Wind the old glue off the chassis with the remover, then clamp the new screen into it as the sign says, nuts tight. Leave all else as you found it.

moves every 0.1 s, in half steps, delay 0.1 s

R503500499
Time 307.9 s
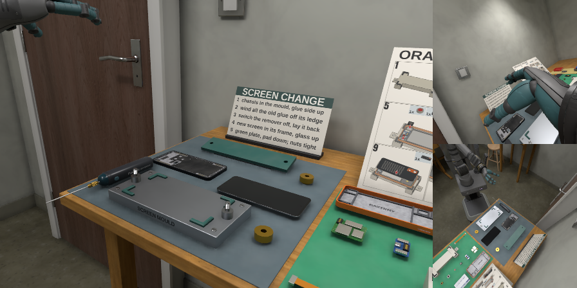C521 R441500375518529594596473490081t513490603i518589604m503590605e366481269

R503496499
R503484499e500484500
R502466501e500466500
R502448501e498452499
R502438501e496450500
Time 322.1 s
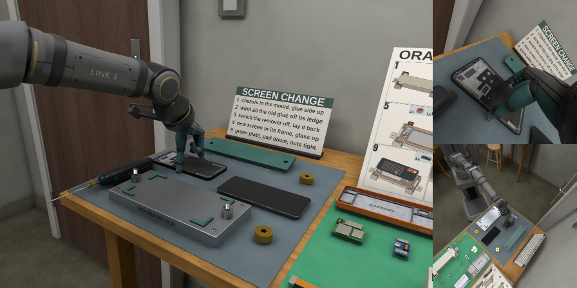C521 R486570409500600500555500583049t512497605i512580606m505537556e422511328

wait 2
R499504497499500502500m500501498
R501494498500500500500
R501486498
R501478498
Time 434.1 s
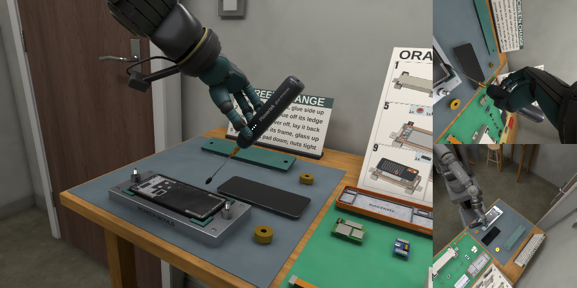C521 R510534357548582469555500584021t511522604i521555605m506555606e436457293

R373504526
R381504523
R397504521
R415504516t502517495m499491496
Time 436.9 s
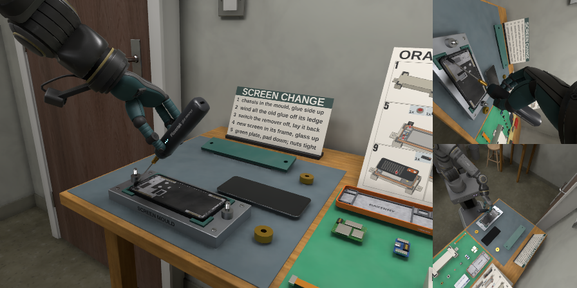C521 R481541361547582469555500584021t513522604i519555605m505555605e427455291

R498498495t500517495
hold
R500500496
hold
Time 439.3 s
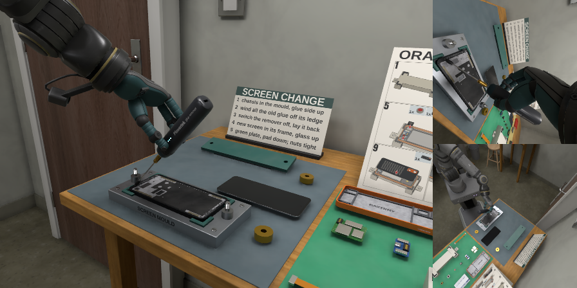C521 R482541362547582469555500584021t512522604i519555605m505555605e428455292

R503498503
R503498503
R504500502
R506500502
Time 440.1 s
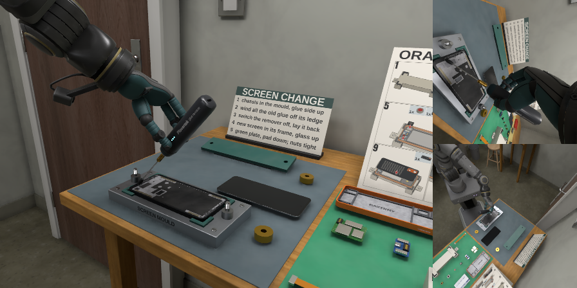C521 R483541363547582469555500583021t512522604i519555605m505555605e429456293

R505500504
hold
R504500502
R504498502
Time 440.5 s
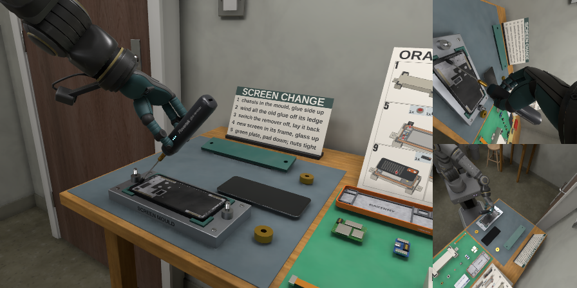C521 R484541364547582469555500584021t512522604i519555605m505555605e430456294

R503498503t502517495i500494499
hold
hold
hold
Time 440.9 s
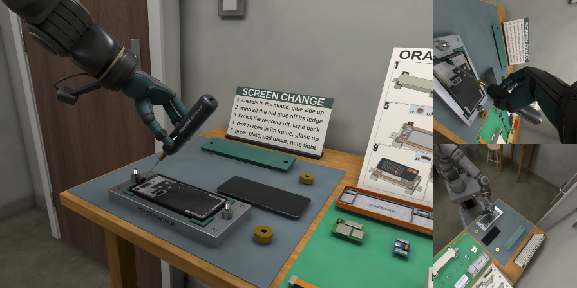C521 R484541365547582469555500583021t512522604i520555605m505555605e430456294

R503500499
hold
hold
R502498501
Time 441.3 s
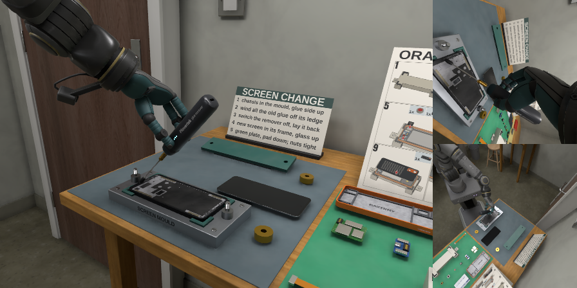C521 R484541365547582469555500584021t512522604i520555605m506555605e430456294

R504498502
R503500503
R505500504
hold
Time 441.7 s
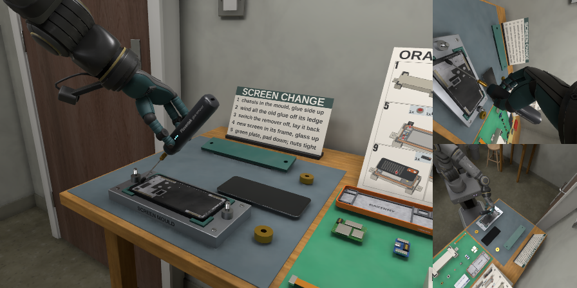C521 R484541365547582469555500584021t512522604i520555605m506555605e430456295

R503498503
R504498502
R503500503
R506500502
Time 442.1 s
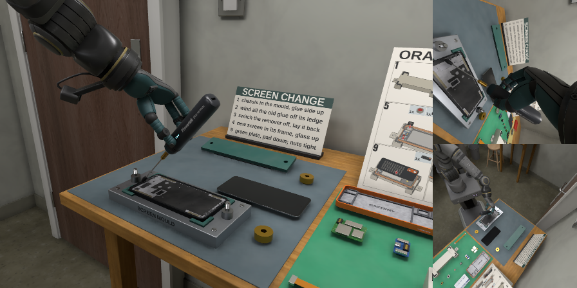C521 R485541366547582469555500583021t512522604i520555605m506555605e431456295

R505500504
Rt503517495i499493498
R503498503
R503498503
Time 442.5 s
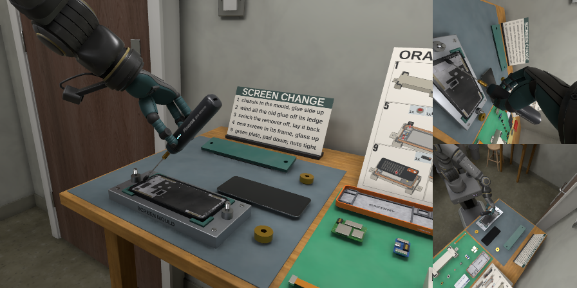C521 R485541366547582469555500583021t512522604i520555605m506555605e431457296

R505498504
hold
R506500502
R504500502
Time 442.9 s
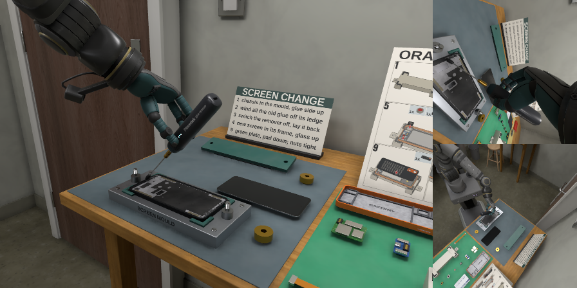C521 R486541367547582469555500583021t513522604i520555605m506555605e432457296

R503500503
R503500503
R503498503
R505498504
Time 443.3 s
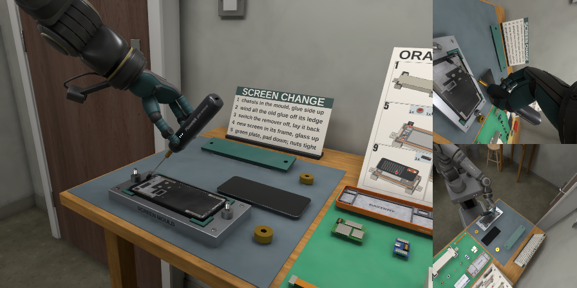C521 R486541368547582469555500583021t513522604i520555605m506555605e432457297

hold
R506500502
R504500502501500498500
R503500503
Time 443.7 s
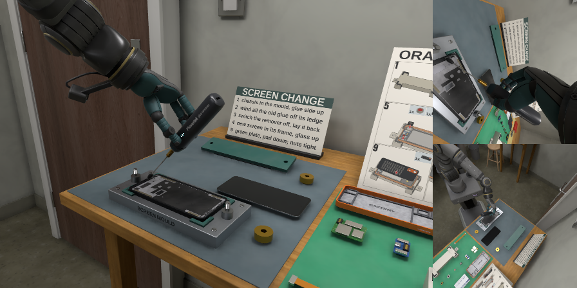C521 R486541368547582469555500584021t513522604i520555605m506555605e433457297

R503498503
R505498504
hold
R504500502
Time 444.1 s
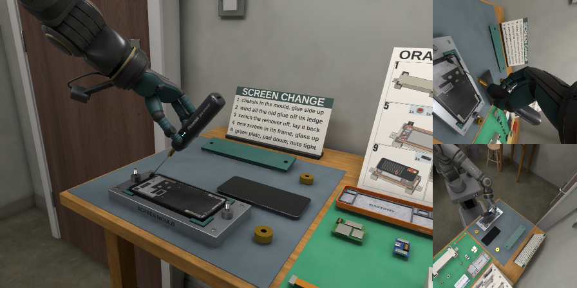C521 R487541369548582469555499584021t513522604i520555605m506555605e433457298

R504500502
R505500504
hold
R505498504
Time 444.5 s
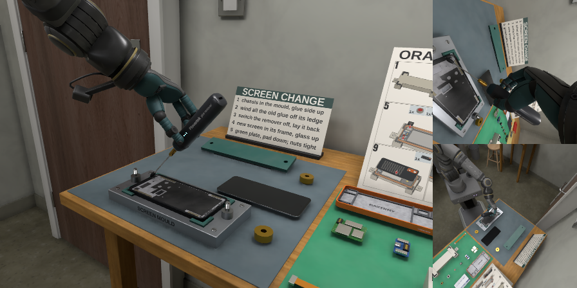C521 R487541370548582469555500583021t513522604i520555605m506555605e434458298

hold
R503498503
R503498503498500499500
R503500503
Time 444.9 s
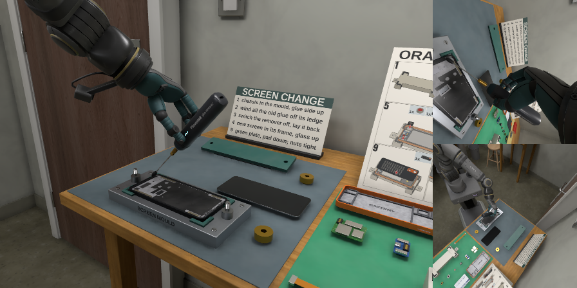C521 R488541370548582469555499583021t513522604i520555605m506555605e434458299

R506500502
R504500502
R506498502
R503498503
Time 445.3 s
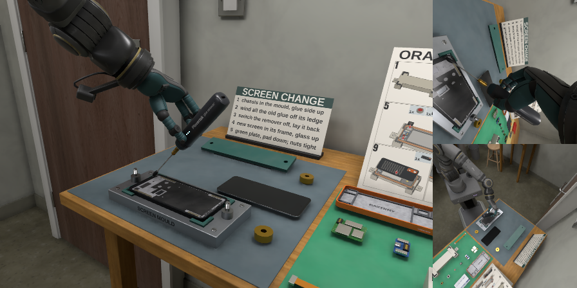C521 R488541371548582468555500584021t513522604i520555605m506555605e435458300

R503498503
R503500503
R503500503
R504500502
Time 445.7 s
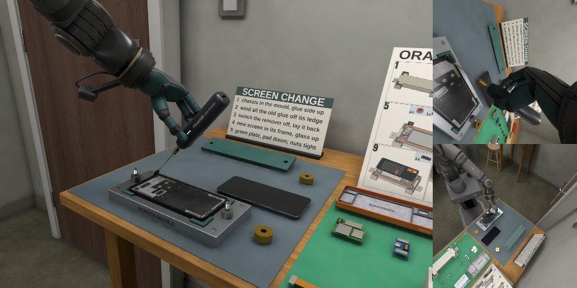C521 R489541372548582468555500584021t513522604i520555605m506555605e435459300

hold
hold
hold
hold
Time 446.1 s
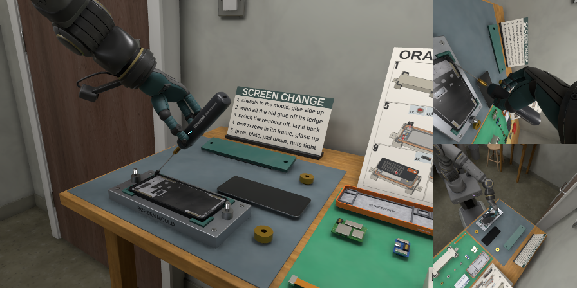C521 R489541372548582468555500584021t513522604i520555605m506555605e435459300

hold
Rt501517495
hold
hold
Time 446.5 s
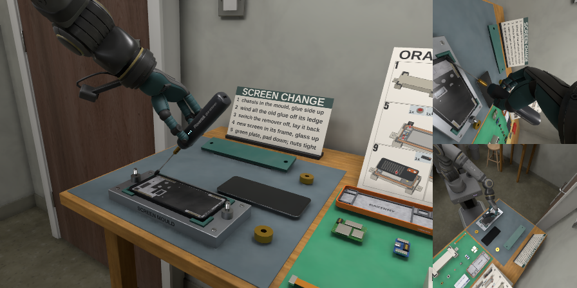C521 R489541372548582468555500584021t513522604i520555605m506555605e435459300

R502498501
hold
R504498502
hold
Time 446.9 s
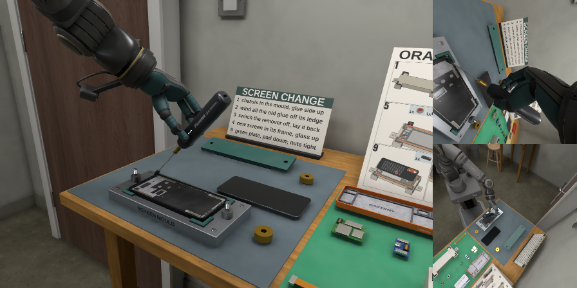C521 R489541372548582468555500584021t512522604i520555605m506555605e435459300

R506500502
hold
R506500501
R504498500
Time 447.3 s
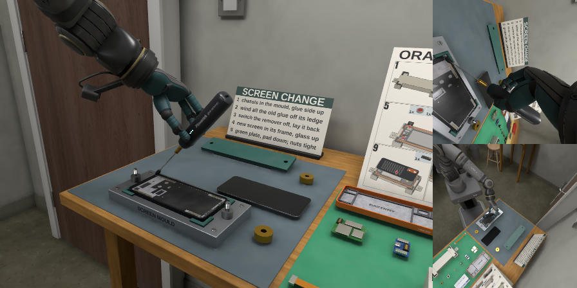C521 R489541373548582468555500583021t512522604i520555605m506555605e436459301

R504498500
hold
hold
hold
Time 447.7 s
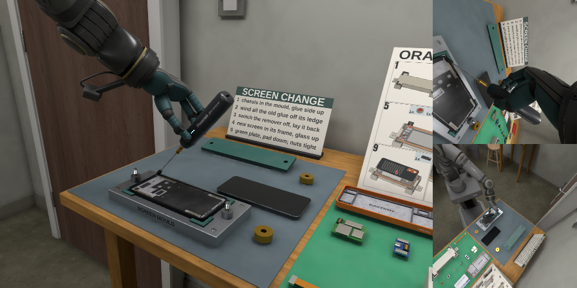C521 R490541373548582468555500584021t512522604i520555605m506555605e436459301

hold
R500498500
R495494502
R491488507
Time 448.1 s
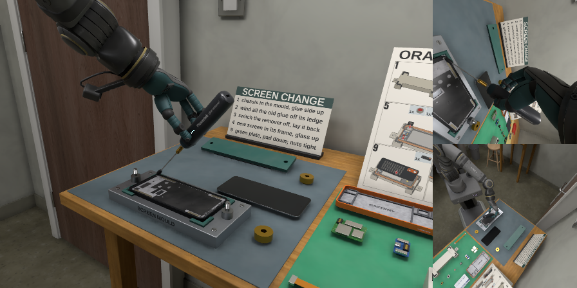C521 R490541373548582468555500583021t512522604i520555605m506555605e436459301

R491480505
R497476503
R506472501
R516470503
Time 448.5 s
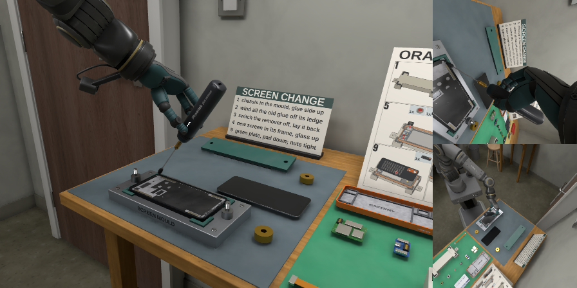C521 R488538374548582468555500584021t512522604i520555605m506555605e435459300

R526474505
R533480505
R526490505
hold
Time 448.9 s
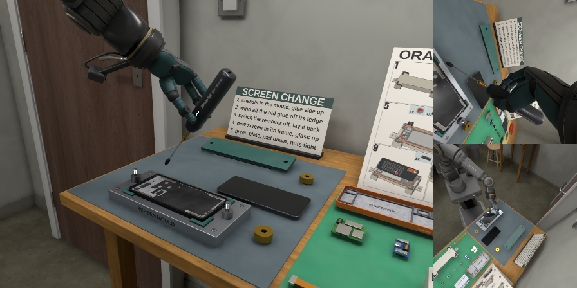C521 R493534375548582468555500583021t512522604i520555605m506555605e435458300

hold
hold
hold
hold
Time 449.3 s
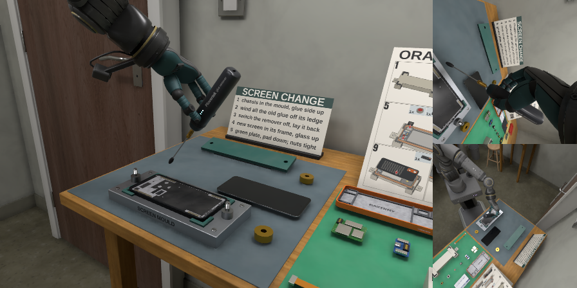C521 R494534375548582468555500583021t512522604i520555605m506555605e436459300

hold
hold
hold
hold
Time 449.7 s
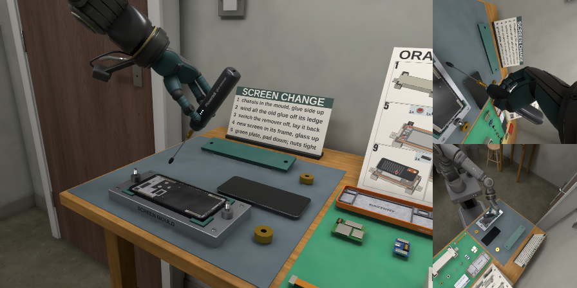C521 R494534375548582468555500583021t512522604i520555605m506555605e436459300

hold
hold
hold
R513500475
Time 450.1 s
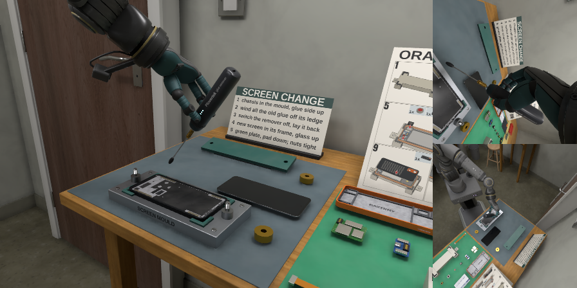C521 R494534375548582468555500584021t512522604i520555605m506555605e436459300

R526502450
R542502418
R549504401
R552506394498500499500
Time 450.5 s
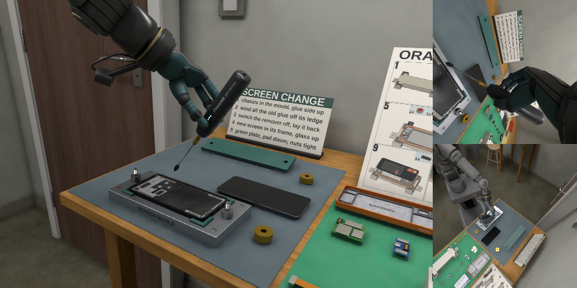C521 R497534368548582468555500584021t512522604i520555605m506555605e434457296

R550506400
R542504412
R536504426499502497500
R527508446i498493498m500492497
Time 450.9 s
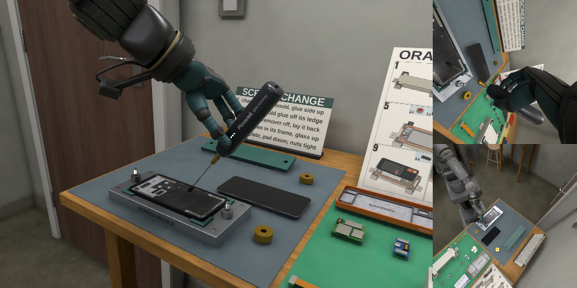C521 R506535349549581468555500584021t512522604i520555605m506555605e429455288

R518510464
R511510481
R506506492
R509504495
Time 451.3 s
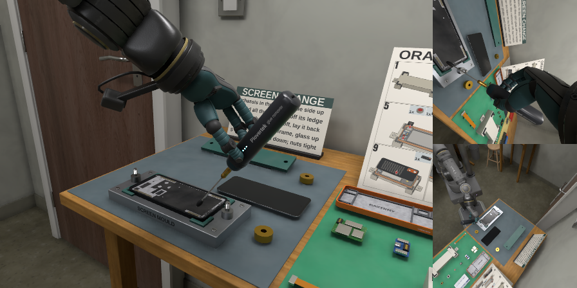C521 R509537342549581467555500583021t512522604i519555605m506555605e428455286

R514506493
R518510488
R518512488
R518512488
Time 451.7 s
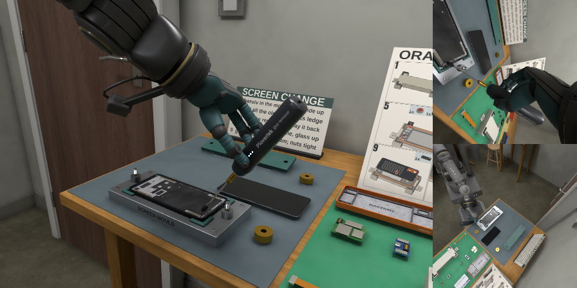C521 R511538341549581467555500583021t512522604i519555605m506555605e429455287

R517512490
R517512492
R514510493
R509506495
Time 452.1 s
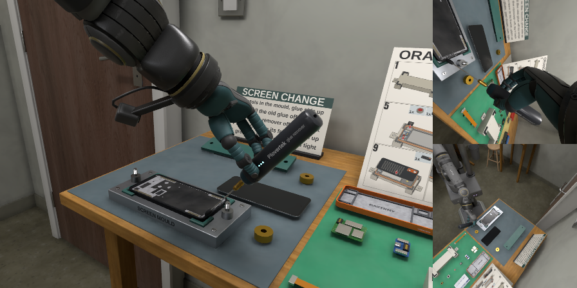C521 R513541339549581467555500583021t512522604i519555605m506555605e431455288

hold
hold
R501500498
hold
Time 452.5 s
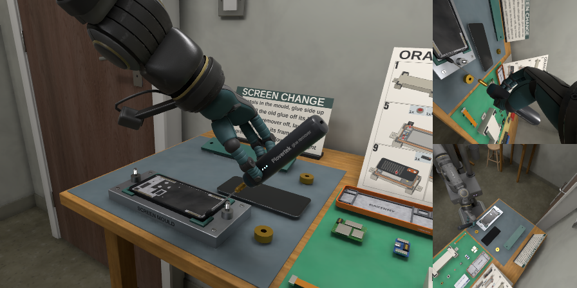C521 R514541339549581467555500583021t512522604i519555605m506555605e432455288

hold
hold
hold
hold
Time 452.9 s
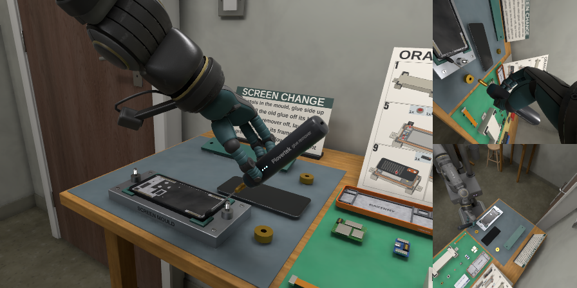C521 R514541339549581467555500583021t512522604i519555605m506555605e432455288

R501500498
R499500497
R498500495
R498498495
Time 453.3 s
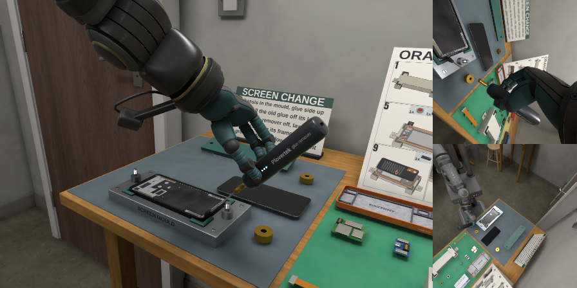C521 R514541339549581467555500583021t512522604i519555605m506555605e432455288

R497498497
hold
hold
hold
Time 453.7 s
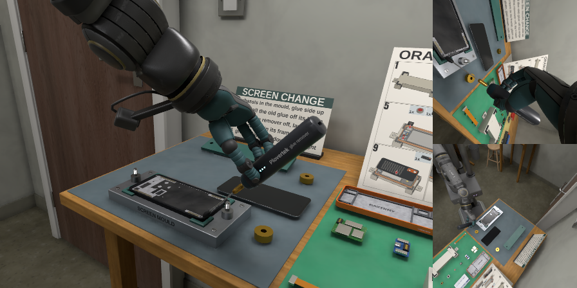C521 R513541338549581467555500583021t512522604i519555605m506555605e431455288

hold
R503500499
R504500502
R506500502
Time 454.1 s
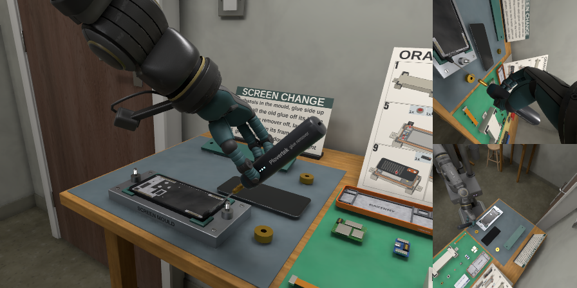C521 R513541338549581467555500583021t512522604i519555605m506555605e431455288

R506498502
R506498502
R503498503
R503500503
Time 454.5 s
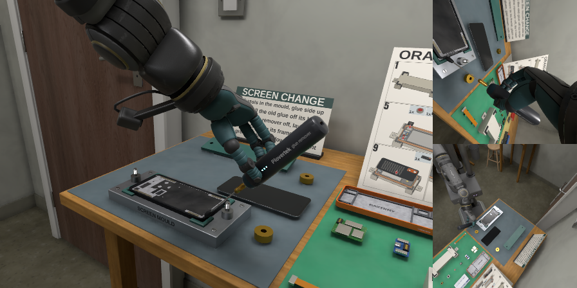C521 R514541339549581467555500583021t512522604i519555605m506555605e432455288

R503500503
R505500504
hold
R503498503
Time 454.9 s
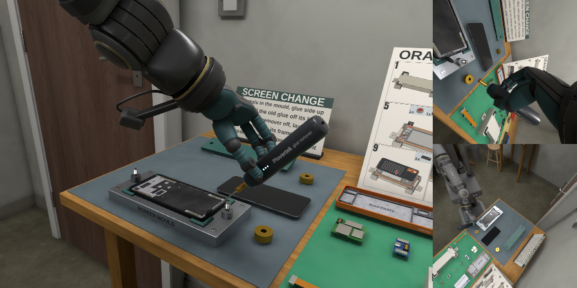C521 R515541339549581467555500583021t512522604i519555605m506555605e432455288

R503498503
R503498503
R505500504
hold
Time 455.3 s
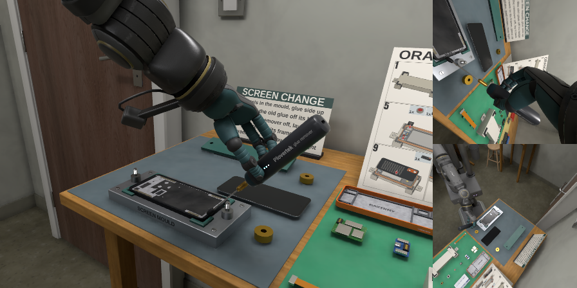C521 R515541340549581467555500583021t512522604i519555605m506555605e433456289

R505500504
R503498503
R503498503
R503498503
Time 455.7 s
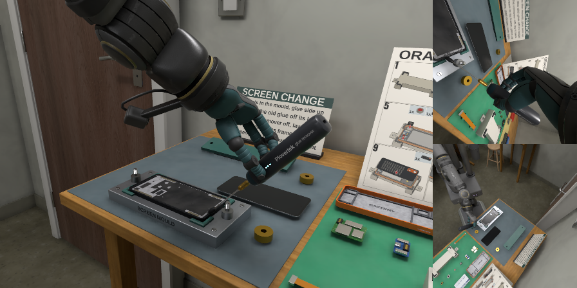C521 R515541341549581467555500583021t512522604i519555605m506555605e434456289

R503500503
R503500503
R503500503
R505500504t501517495i500493499m499491497
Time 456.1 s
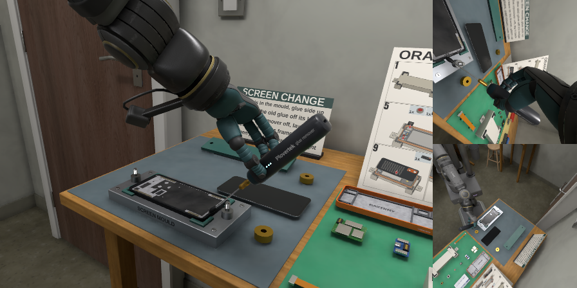C521 R516541341549581467555500583021t512522604i519555605m506555605e434456290

hold
R505498504
R503498503
R503498503
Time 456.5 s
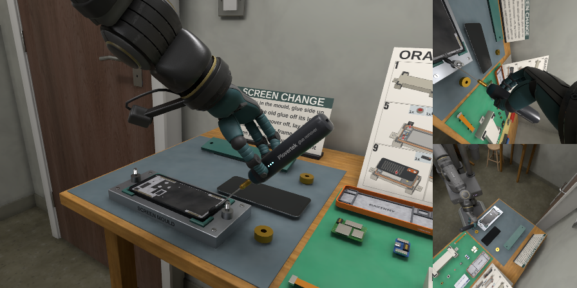C521 R516541342549581467555500583021t512522604i520555606m506556606e435456290

R503500503
hold
R503500503
R504498502
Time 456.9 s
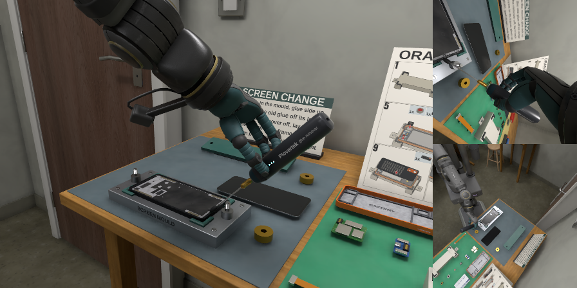C521 R517541343549581467555500583021t511522604i520555606m506556606e435456290

hold
hold
hold
hold
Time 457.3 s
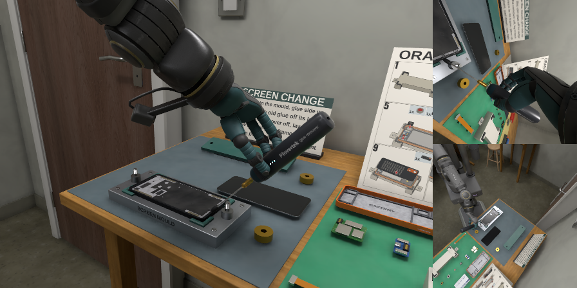C521 R517541343549581467555500583021t511522604i520555606m506556606e435456291

hold
hold
hold
R494494504
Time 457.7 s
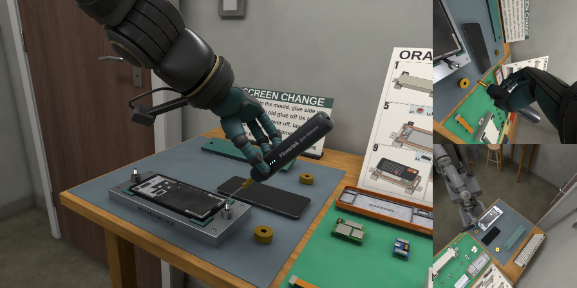C521 R517541343549581467555500583021t511522604i520555606m506556606e435456291

R489490506t503517495i499493498m499490496
R489482506
R494476504
R499470502
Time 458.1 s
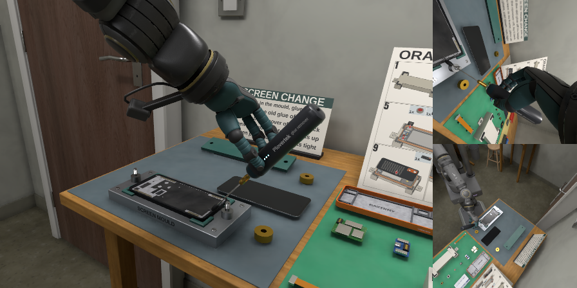C521 R515540344549581467555500583021t512522604i520555606m506555606e434456290

R498470499
R483480493
R466494488
R460506487
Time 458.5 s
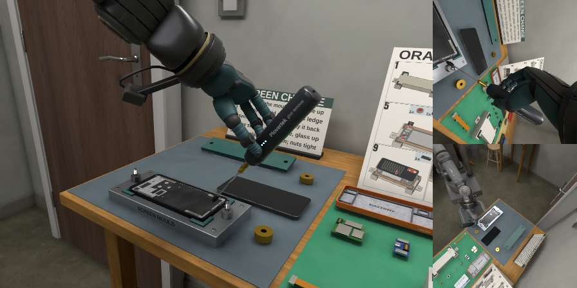C521 R514535343549581467555500583021t513522604i520555606m505555606e431455288

R467512490
R483510495
R495508496
R507506494
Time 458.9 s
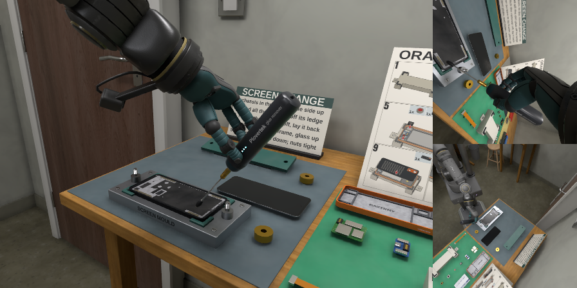C521 R508537342550581467555500583021t513522604i520555606m505555606e428455286

R515508491
R518510488
R518512488
R517512490
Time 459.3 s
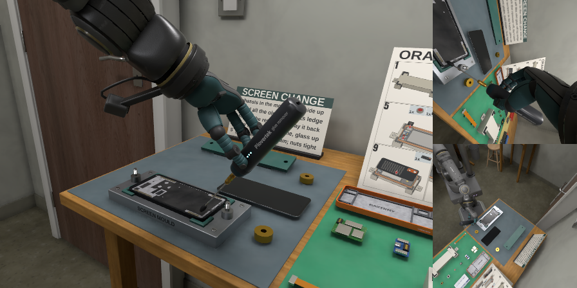C521 R510538341549581467555500583021t513522604i520555606m505555606e429455287

R517512490
R517510492
R515510491
hold
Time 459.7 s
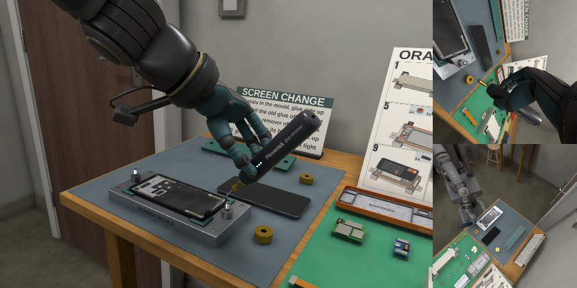C521 R513540339549581467555500583021t513522604i520555606m505555606e431455287

R506504496
hold
hold
hold
